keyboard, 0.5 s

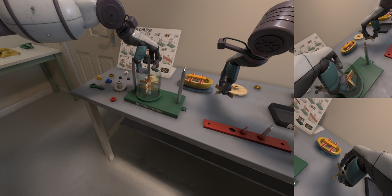R 324 263 417, 0 100 0, 44 0 90, 26, tips 21 35 153, 33 81 154, 9 80 155. L 11 223 484, 10 99 -10, -73 0 -69, 15, tips 24 -32 133, 26 -80 135, 9 -55 82. Base. Camera 374, 0 61 79, 100 0 0

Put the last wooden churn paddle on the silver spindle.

R> a98 r63 w60 q17 x15 L> a7 r75 w6 z6 index 0 -2 0 middle 0 0 8
